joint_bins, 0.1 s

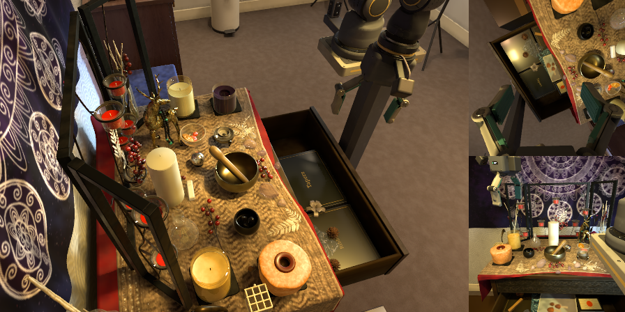R joints 0 34 84 117 -49 63 -143, 293 317 345, 16 6 -98, 92 -36 13, 94. Camera 655 703 784, -17 -62 -77, -96 27 0

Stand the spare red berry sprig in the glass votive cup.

124 128 116 130 116 122 137 144
